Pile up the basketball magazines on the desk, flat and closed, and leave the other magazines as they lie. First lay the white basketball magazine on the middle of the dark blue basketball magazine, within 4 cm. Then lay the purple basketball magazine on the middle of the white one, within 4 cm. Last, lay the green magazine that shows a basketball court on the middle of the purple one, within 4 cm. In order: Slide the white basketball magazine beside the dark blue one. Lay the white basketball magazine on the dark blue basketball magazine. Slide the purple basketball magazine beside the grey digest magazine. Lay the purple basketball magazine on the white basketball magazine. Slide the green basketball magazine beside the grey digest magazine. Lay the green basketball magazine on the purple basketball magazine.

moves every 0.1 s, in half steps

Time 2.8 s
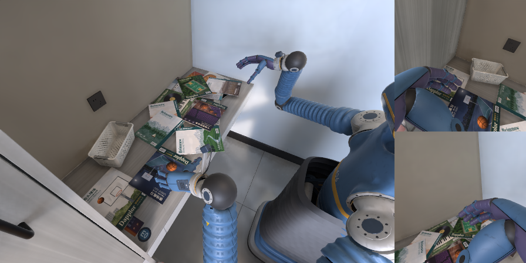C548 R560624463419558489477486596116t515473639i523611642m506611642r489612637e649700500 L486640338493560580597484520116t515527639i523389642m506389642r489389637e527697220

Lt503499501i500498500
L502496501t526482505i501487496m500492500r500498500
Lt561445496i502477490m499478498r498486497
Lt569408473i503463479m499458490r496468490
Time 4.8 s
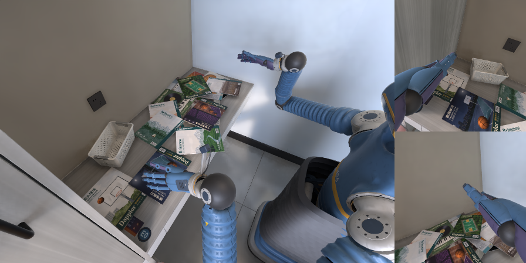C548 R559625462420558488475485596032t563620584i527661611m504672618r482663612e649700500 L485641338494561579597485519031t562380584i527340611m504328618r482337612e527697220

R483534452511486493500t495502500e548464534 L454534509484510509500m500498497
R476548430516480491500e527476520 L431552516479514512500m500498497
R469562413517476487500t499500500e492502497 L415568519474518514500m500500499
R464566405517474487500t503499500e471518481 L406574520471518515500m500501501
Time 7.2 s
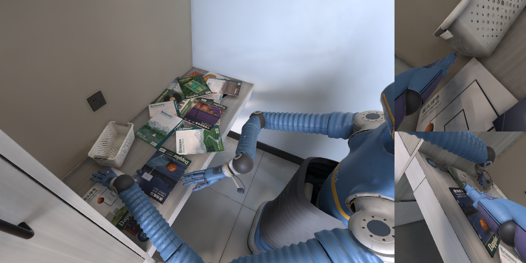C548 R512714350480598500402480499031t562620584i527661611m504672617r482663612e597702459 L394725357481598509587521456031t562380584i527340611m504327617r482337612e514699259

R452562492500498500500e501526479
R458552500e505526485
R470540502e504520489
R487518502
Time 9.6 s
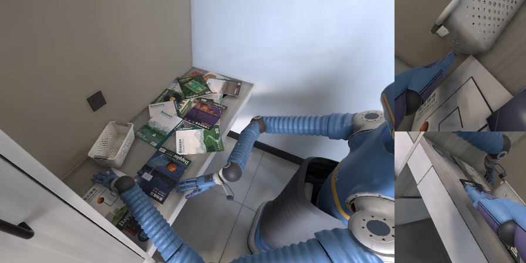C548 R504729350479598500402479499031t562620584i527661611m504672617r482663612e599710455 L394728357481598509587521456031t562380584i527340611m504327617r482337612e514701259

R502508501 L502506501
R502508501 L504508501
R502508501 L504508501
R502508501 L502508501
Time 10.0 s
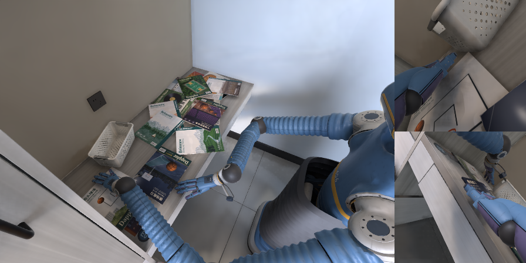C548 R504732350479598500402479499031t562620584i527661611m504672617r482663612e600711455 L394731357481598509587521456031t562380584i527340611m504327617r482337612e515702259

R502508501 L502506501
R502508501 L502506501
R502510501e500502500 L504506501
R502510501m500498503 L502506501
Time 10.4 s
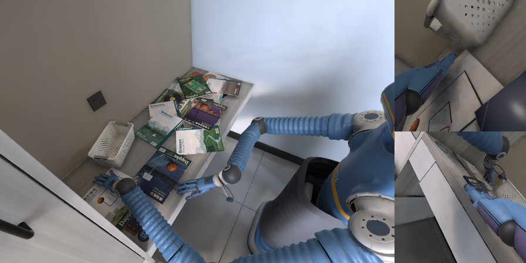C548 R504734350478598500402478499033t562620584i527661610m504675614r482664611e601712455 L394733357481598509587521456032t562380584i527340611m504327617r482337612e515703260

R502494501r500499501 L502492501m500501501
Rm500496505
Rm500496505 Lm500502503
Rm500496505 Lm500501501
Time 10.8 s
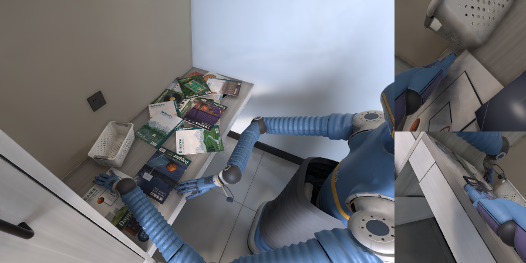C548 R504734350478598500402478499032t562620584i527661611m504674615r482663612e600711455 L394733357481598509587521456031t562380584i527340611m504327617r482337612e515703260

Rm500495505
Rm500496505 Lm500499499
Rm500496505 L502500501m501500500
Rm500495506 L502508501m500501500
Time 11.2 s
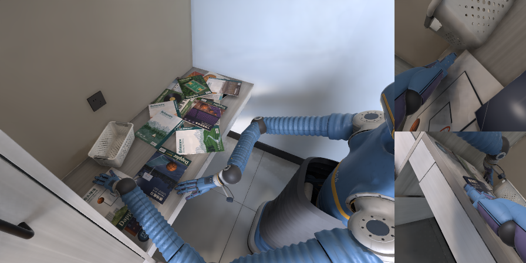C548 R504733350478598500402478499032t562620584i527661611m504674616r482663612e600711455 L394733357481598509587521456032t562380584i527340611m504327617r482337612e515703260

L512512496m500500499
L527512488m500502502
R502498501m500496504 L541506480499500497500i500501502m500502503
L549504475i500501502
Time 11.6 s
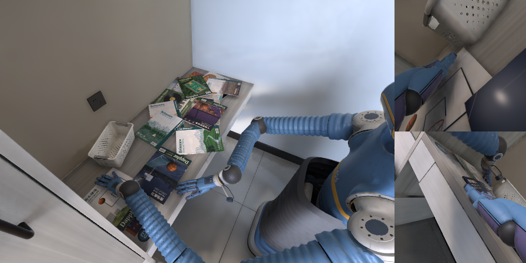C548 R504733350478598500402478499032t562620584i527661611m504673616r482663612e600711455 L398735355480597510587522456034t562380584i527337608m504324613r481335609e517705255

Rm500495505 L554504474i500502503m500504505r500502503
Rm501494506 L555506475i500504504m500505506r500503504
L555506475498502495500i500504505m500506507
L554506472i500505506m500506508r501504505
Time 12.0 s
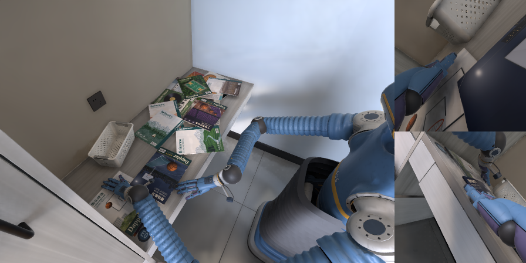C548 R504733350478598500402478499031t562620584i527661611m504672617r482663612e600711455 L408735350480597510587523455034t562380584i527337608m504325614r481335610e522708244

Rm500494506 L551508476m500507508r501505505
Rm500494506 L545508480i500505506m500508509r501505506
R501500503m500494507 L532508486498502495500i500505506
Rm500494507 L518508491i500505506m500508509
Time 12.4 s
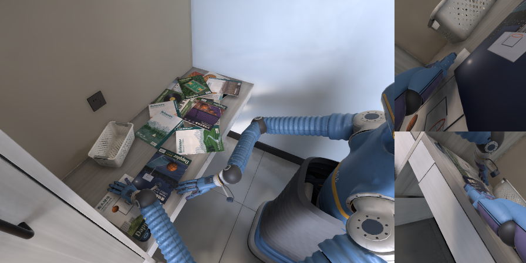C548 R504733350478598500402478499031t562620584i527661611m505672618r482663611e601711455 L417734346479597511586524455033t562380584i527338610m504326615r482336611e525709236

Lr500505505
Rm499495505 Lm500508509
Rm499496505r500499502 Lm500509509r500505505
L512510496m500509510
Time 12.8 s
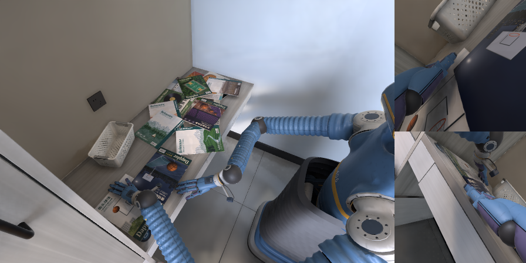C548 R504733350477597500403477499031t562620584i527661611m505672618r482664611e601711456 L417734345479597511586524454033t562380584i527338610m504326616r482337612e526709235

Rr500499501 L527510488497500490500r500504505
Rr500495504 L540510482496500488500m501509510
R502500501m499497504r500496504 L546508478
Rm499497503r500498502 L550508477495500490500i499506506
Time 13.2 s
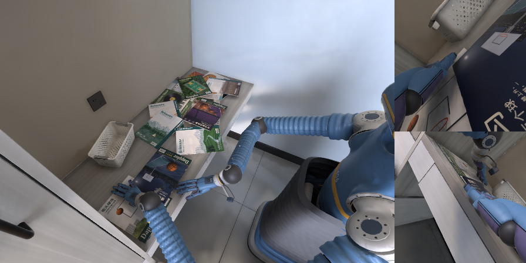C548 R504733350477597500403477499031t562620584i527661611m504671619r481663611e601711456 L423734342480597511586522454033t562380584i527338610m504326616r481337612e528709230

L553508476m500510511
Rr501498502 L554508474i500506506m500511511r501505505
Rr501498502 L554506474i500506506
Rm499498501 L551506476
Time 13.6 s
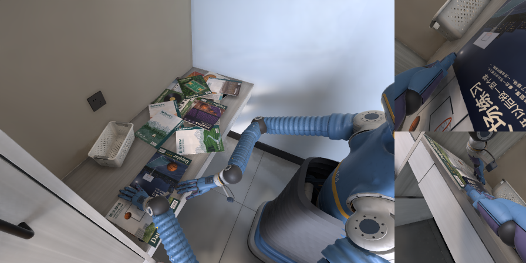C548 R504733350477597500403477499030t562620584i527661611m504670620r481663612e601711456 L433733337481598510586522454031t562380584i527340611m505328617r482339614e532708221

Rm499499500 L551506476
R501502503m499499500 L548508477i500505505r500502503
Rm500499499 L541508480m499509509r500502502
Rm499501497 L528506487r500501501
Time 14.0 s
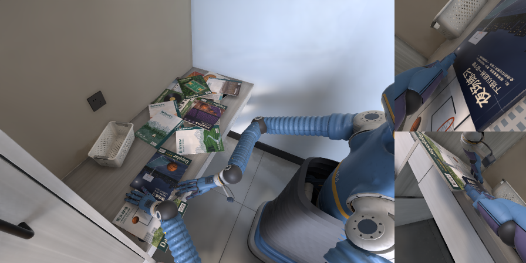C548 R504733350477597500403477499031t562620584i527661611m504671619r482663612e601711456 L442733333481598510586522454030t562380584i527341612m505328618r482339615e536706213

Rm499501496 L517506493i500505505
Lr500500501
Rm499502497r500497504 Lr501500500
Rm499503495 Lm500508509
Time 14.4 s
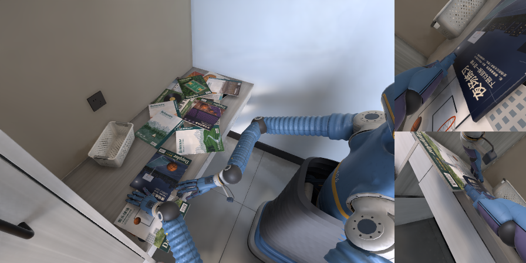C548 R504733350478597500403478499031t562620584i527661611m504672616r482664610e601711456 L443733332482598510587521454030t562380584i526340612m504328618r482338614e537706212

Rm499503496r500496505 L509494499i501505506r500501501
Rm499504495r500495506 L514468496r500499500
Rm499499503 L531444485502502501500i501504505r500499499
L553432470508504513500i500499499m500502501r500499498
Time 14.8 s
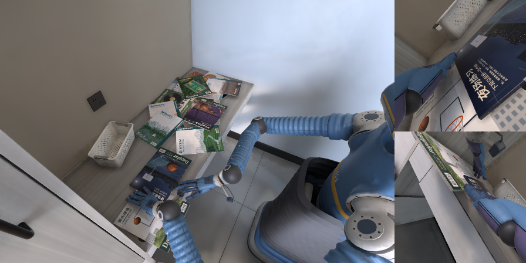C548 R504733350478598500402478499032t562620584i527661611m504674614r482665610e600711455 L446727331482598511586521454025t562380584i527345617m504336626r482338614e537703209

R502498501m500498504 L570434459514506526500i500495495m500494493e555448405
Rr501495506e501508492 L578446453518506532500i500495495m500492492e566416385
Rm500500501 L580456454522508533500m500494494e566386383
Rm500499501 L576464459521508531500m500498497e559372400
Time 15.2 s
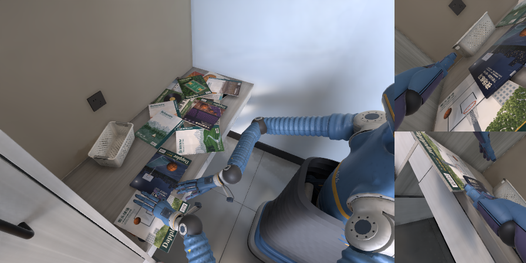C548 R504733350478598500402478499031t562620584i527661611m504673617r482664611e601712455 L460715322462589524577545455031t562380584i528339612m504328619r482338612e550686187

Rr500496504 L570466463518508527500m500499499e549366422
L566470464516506527500e540362440
Rm500499502r500496504 L563470465516506527500i500500499e532358456
Rr500495505 L563472467517508525500e526364473
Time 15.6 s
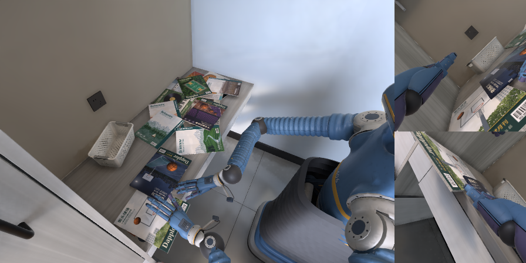C548 R504733350478598500402478499031t562620584i527661611m504672617r482664611e601712455 L473708315446576537564565459031t562380584i527339612m504327617r482338612e558656173

R501500503m500499502r500494506 L561470466517508525500e522376486
L557476469515506522500
Rm500499501 L548472472514504522500
Rr500495505 L531486483508504513500
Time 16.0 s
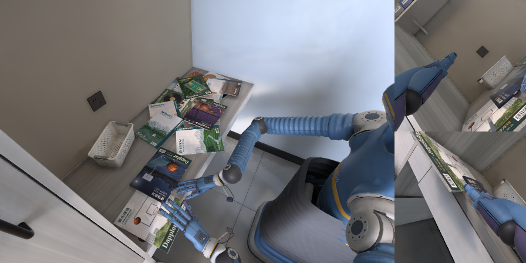C548 R504733350478597500403478499031t562620584i527661611m504672618r482662612e601712455 L484702308436561547549580465032t562380584i528339611m504327618r482338612e563633171

Rm500501499
Rm499500500
Rr500494507 L500496500
hold
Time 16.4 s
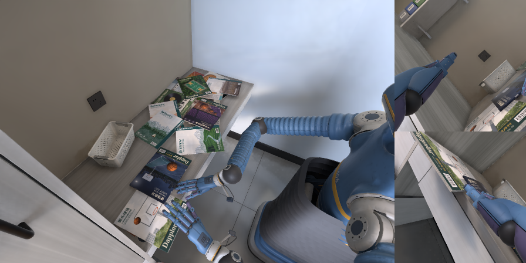C548 R503733350477597500403477499031t562620584i527661611m504672618r482663612e601712455 L485702308435559549547581465032t562380584i528339611m504327618r482338612e563631171

Rm499500499
Lt503502500i499502502m500501500
Lt522520512i498512512m501507507r500502502
Lt528556533i497529523m501524517r502513512
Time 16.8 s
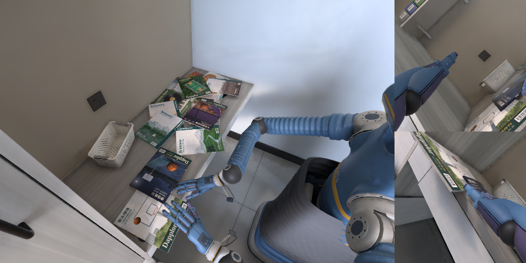C548 R503733350477597501403477499031t562620584i527661611m504672617r482663612e601712455 L485701308435559549547581465033t569384586i527343614m504330620r482338613e563631171

Lt504593552i497537525m502540522r505528519
Rm501500500 Lt451612547i497536519m501549516r506532518
Lt428593522m501533507r505530512
Lm500515502r503520507
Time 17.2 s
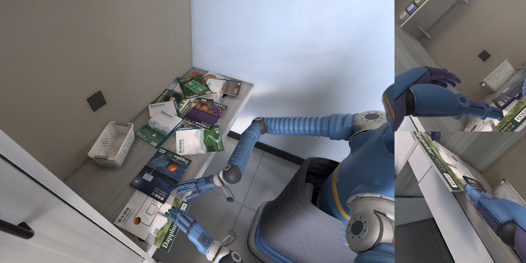C548 R503733350477597501403477499031t562620584i527661611m504672617r482663612e601712455 L485702308435559548547581465105t541505644i523386642m506383642r488374634e563631171

Lt477520496m500506500r501514503
Lt492507498r500508501
Rr499495506
Lr500501500
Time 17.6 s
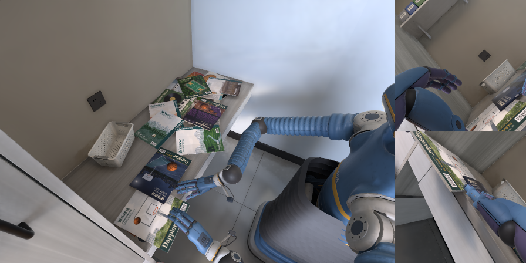C548 R503733350477597501403477499031t562620584i527661611m505672617r482663612e601712455 L485702308435559548547581465116t516527639i523388643m506389642r489388637e563631171

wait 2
Rr499494506
L502498501t500493503i500502500m500502500r500502500
Rr500494505 L510518497t500490503i500506500m500505500r500505500
Rr500495505 L515540493t500488502i500508500m500508500r500508500
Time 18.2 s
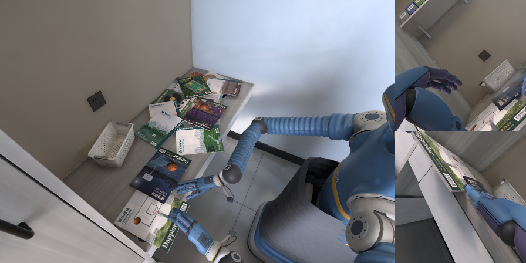C548 R503733350477597501403477499031t562620584i527661611m505672617r482663612e601712455 L486703307435559548547581465115t515521641i523391643m506391642r489391637e563632171

L517558489506500508500t500491503i500510500m500510500r500510500
L514566490513500517500t500491501i500510500m500511500r500510500
Rm499500500 L513566494519500526500t500490500i500511500m500511500r500511500
L507558498523500531500t500488499i500510500m500511500r500511500
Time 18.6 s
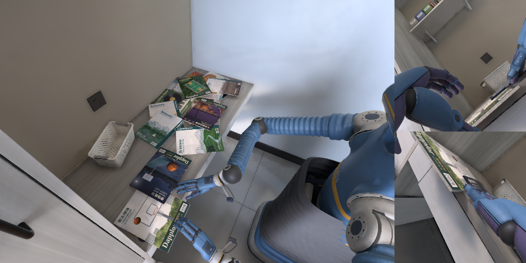C548 R503733350478597500403478499031t562620584i527661611m505672617r482663612e601712455 L488716305429547553538588472089t515509645i523405643m506404642r490404637e562647171

L497548503522502529500t500490499i500510500m500510500r500511500
Rr499495506 L482540509517502523500t500497499i500510500m500510500r500510500
L464522517510500514500i500511500m500511500r500510500
L450508523t500505496i500505500m500505500r500505500
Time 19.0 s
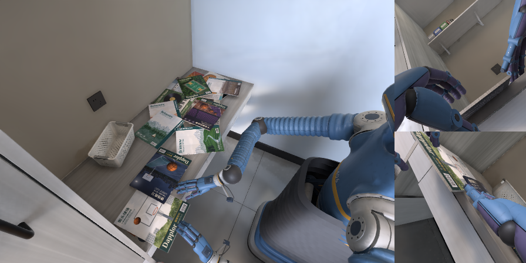C548 R503733350478597500403478499031t562620584i527661611m504672617r482663612e601712455 L484724307423528558522596484070t515503645i523418643m506418642r490417637e561669173

L447500524t500502497i500504500m500505500r500505500
Rr499495505 L455498520t500501499i500505500m500505500r500505500
L473496512t500497501r500505500
Lt500496501i500506500m500505500r500505500
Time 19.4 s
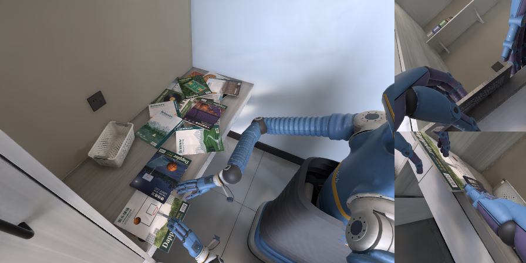C548 R503733350478597500403478499031t562620584i527661611m504672617r482663612e601712455 L474724311423527558522596484065t515504642i523424643m506425642r490424637e560677176

Lt500496501i500506500m500505500r500505500
Rr500494505 Lt500496500i501506499m500505499r500505500
Lt500496500i500506499m500505499r500505500
Lt500496500i500506500m500505500r500505500
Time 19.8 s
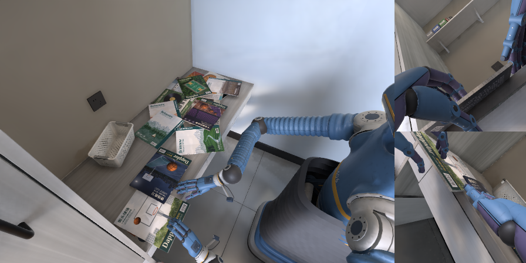C548 R503733350478597500403478499031t562620584i527661611m504672617r482663611e601712455 L474725311423527558522596484053t515499643i523432642m506431642r490430637e560677176

Rm500499501r500493507 Lt500495501r500505500
Rm500499502 Lt500495500i500504500m500504500r500505500
Lt500495501i500505500m500505500r500505500
L502496501t500495500i500505500m500505500r500505500
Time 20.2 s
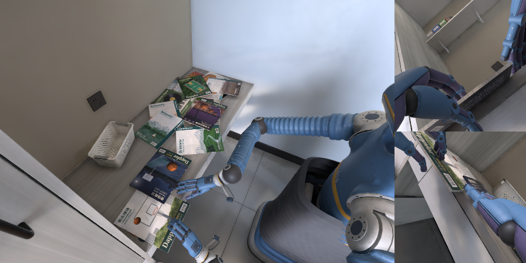C548 R503733350478597500403478499031t562620584i527661611m504672618r482662611e601712455 L474725311423527558522596484040t515492644i523437642m506436642r490437637e560677176

Rm501500500 Lt500495500i501500500m500505500r500505500
Rr500494507 Lt500495500i500499499m500499500r500505500
Lt500495500r499500500
Rr500494508 Lt499495500r500499500
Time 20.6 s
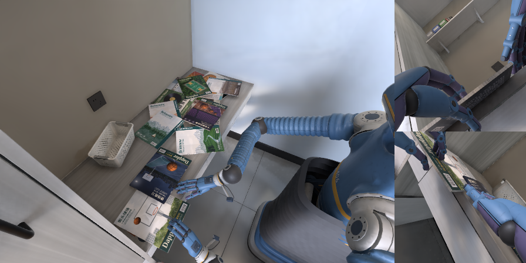C548 R503733350477597500403478499031t562620584i527661611m505672618r482662612e601712455 L474724311423527558522596484033t515485644i523437642m506437642r489440638e560677176

Rm499500500 Lt499495500
Rr500495506 Lt500495500i500499500
Lt500495500
Rr499496504 Lt500495500
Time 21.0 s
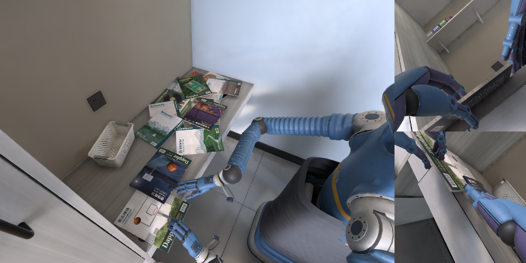C548 R503733350477597501403477499031t562620584i527661611m504672618r482663613e601712455 L474725311423527558522596484027t515478644i523436642m506436642r490438638e560677176

Lt501486500i499507498m500504498r500503499
Lt502469498i498516495m500509497r500505498
Rr500495505 Lt503454493i497523491m500513495r500507497
Lm500513495r500508497
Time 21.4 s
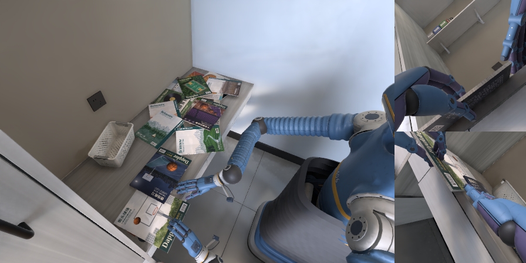C548 R503733350477597501403477499031t562620584i527661611m504672617r481664611e601712455 L474724311423526558520597485012t515464646i523438641m506437642r489438638e560677176

Lt503462491i497524490m500516494
R502502501r500494507
hold
hold
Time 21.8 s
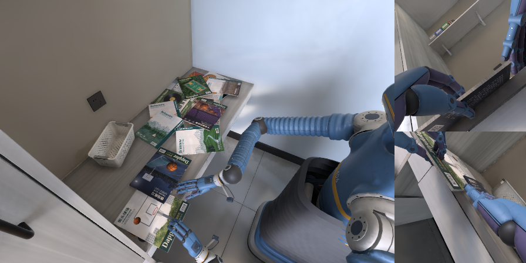C548 R503733350477597501403477499031t562620584i527661611m504672618r481664611e601712455 L474724312422523558519597486009t515462646i523438641m506437642r489438638e560679176

hold
L521488488
L541480474
L557478459494504492500
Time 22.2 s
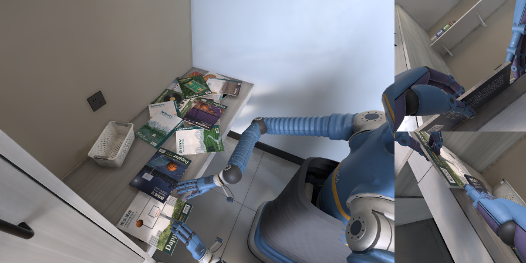C548 R503733350477597501403477499031t562620584i527661611m504672618r481664611e601712455 L479722308422524558519597486008t515461646i523439641m506438642r489439637e561674175

L566484451494508492500
L573488443496508492500
L576490440496510492500
Rr501493507 L579492439496510492500
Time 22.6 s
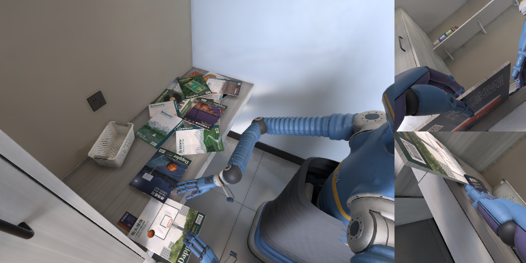C548 R504733350477597501403477499031t562620584i527661611m504672618r481664611e601712455 L494720296426524563519597484007t515460646i522439641m506438642r489439637e562652171

L578488441496510492500
Rr501492508 L567470449494510492500t501469491
L551448465493510491500
L525422488489506488500
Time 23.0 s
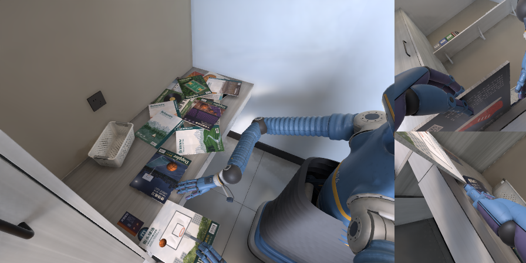C548 R503733350478597500403478499031t562620584i527661611m504672618r482660615e601712455 L506713286430528566520596481004t515459645i522439641m506439642r489440637e562629172

R505498504 L502406505488502485500
R515476512r501497503 L490396518488502485500
R526452522r500498502 L484396522489502488500
R534430542r500503498e508470537 L468396525489502488500
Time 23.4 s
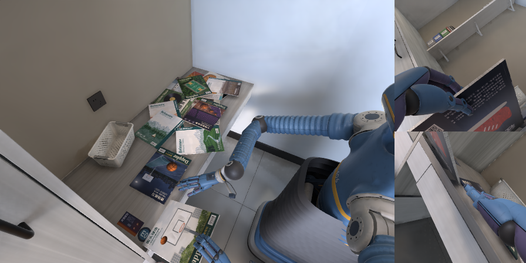C548 R507727353479598500402479499031t562620584i527661611m504672618r482657618e602711458 L503693290433538564528592474001t515457644i522441641m506442641r489443636e567602177

R538422562500502500500r499505495e516462552 L450398527488500487500e532394535
R533436592500508500500r499504495e533470564 L444398540488500487500t501472492m499510496r501504499e528408535
R523462614501514498500e548482568 L444402550488500487500e525430530
R514478628501516498500e558484569 L452402557487500489500e532470501
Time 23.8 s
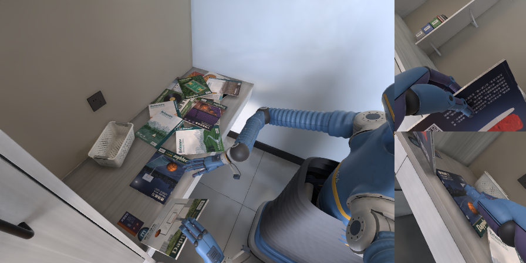C548 R513716374479598502402479506031t562620584i527661611m504672618r481662612e609705471 L492674299438551560538586466001t515459644i522442641m505444641r490444636e574581185

R511482631500516500500e565484569 L460406560489500490500e531514473
R511486633500516500500e568486566 L462416565492500493500i498520491r500504499e504532478
R509490630501516498500e567486562 L459434575493500495500e464512513
R508490628501516498500e564484554 L456458584496500499500e429506539
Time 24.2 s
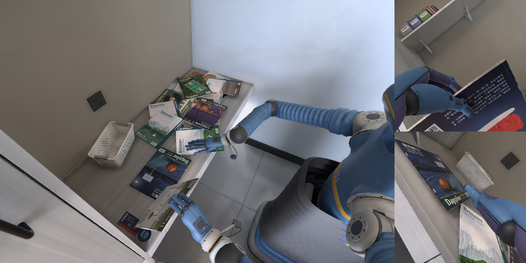C548 R515714402480598504404479517031t562620584i527661611m504672618r481662612e624701486 L483660313442559556543581460001t515460644i522443641m505444641r490444637e576581184

R508488622500516500500e561482549 L454480588500498500500e411538530
R509490613500514500500e557484543 L454494582e406576516
R508488604500514500500e553486538 L455494573e411582513
R508488603500514500500e552486533 L458494572501498504500r500505499e415550536
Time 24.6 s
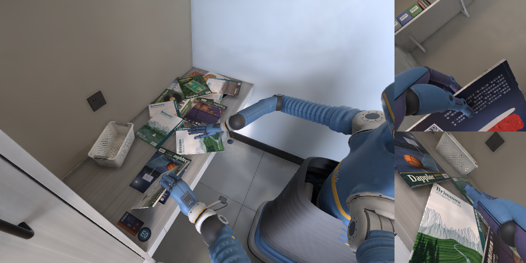C548 R516712426480598506406480527031t562620584i527661611m504672618r481662612e637697496 L474659331442560556545580460001t515460644i522443641m505444641r490444637e559589190

R509488607500514500500e552484533 L459494575e417510566
R510490611500512500500e553484531 L457494580e420486589
R510488618502514501500e553482529 L452496587503498503500r500503499e422478602
R511488627502516501500e554482527 L449498592e422478613
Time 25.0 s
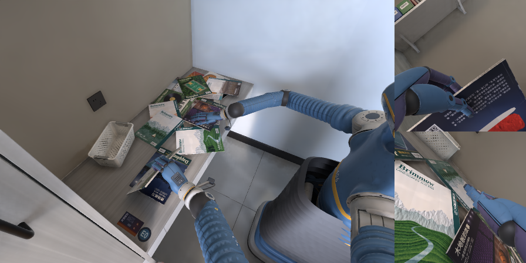C548 R518711450481598508409480537031t562620584i527661611m504672618r481662612e649693503 L464660348442560555545580460001t515460644i522443641m505444641r490445637e544585207

R509488630500516500500e552480527 L447498596501498503500e427482618
R509488632500516500500e549480524 L447498596e430508603
R505496625500516500500e540486518 L447498596e429532587
R498506616500516500500e528494510 L447498592503496503500e432546580
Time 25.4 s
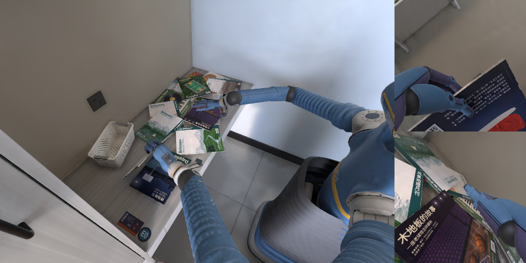C548 R519710477483598510414481547031t562620584i527661611m504672618r481662612e660689508 L453661369441560554545580460001t515460644i523443641m505444641r490445638e530584229

R483526591e510506501 L458506572e442550562
R469548563502504501500e494518492 L473520546e453558537
R466556537e483524488 L487516519e469548517
R469548523e479524486 L495502502e483528507
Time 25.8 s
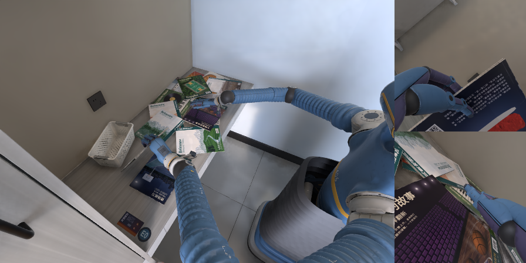C548 R513720490484598510415481550031t562620584i527661611m504672618r481662612e660691507 L448665379440559554545580461001t515460644i523443641m505444641r490445638e522592237

R481530512e485518488
R492510504e490510492 L503494499
Re495504496
hold
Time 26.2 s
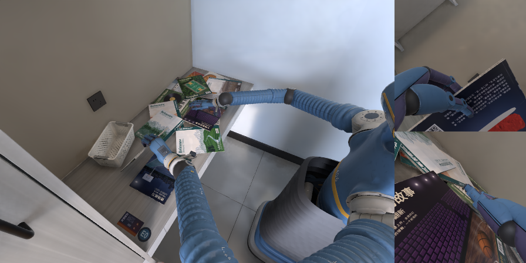C548 R511723491483598511415480550031t562620584i527661611m504672618r481662612e659693506 L448665379440559554545581462001t515460644i523443641m505444641r490445638e521593237

L501496498501500503500
hold
L503494499
R501496498
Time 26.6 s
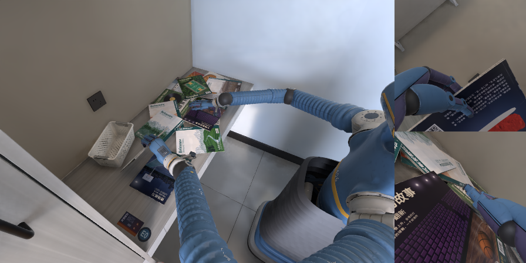C548 R511723491483598511415480550031t562620584i527661611m504672618r481662612e659693506 L448665378440559554544581462001t515460644i523443641m505444641r490445638e521594237

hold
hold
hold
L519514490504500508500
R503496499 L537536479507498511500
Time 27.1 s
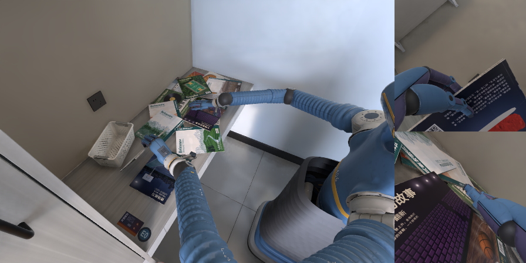C548 R511723491483598511415480550031t562620584i527661611m504672618r481662612e659693506 L449666378439557555543582462001t515460644i523443641m505444641r490444638e521595236

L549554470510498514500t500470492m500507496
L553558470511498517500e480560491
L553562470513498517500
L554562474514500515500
